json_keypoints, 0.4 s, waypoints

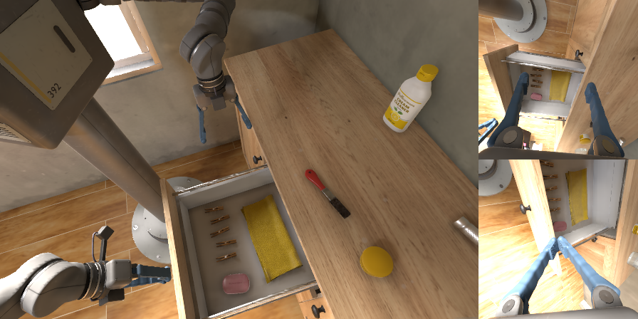R 379 -344 255, 45 25 -86, 75 42 51, 0. L 443 57 329, 7 -10 -99, 87 49 2, 124. Camera 643 -361 902, -20 49 -85, 97 22 -10
{"right": {"points": [325.6, -374.4, 358.1, 371.8, -348.7, 249.9, 386.8, -340.2, 260.2]}, "left": {"points": [434.3, 68.6, 448.0, 505.5, 92.2, 330.0, 380.7, 21.4, 327.8]}}

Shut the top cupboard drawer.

{"right": {"points": [301.8, -384.2, 276.2, 349.1, -356.5, 168.9, 363.8, -348.1, 179.5]}, "left": {"points": [420.1, 93.2, 459.2, 489.7, 114.5, 339.6, 364.5, 43.4, 340.8]}}
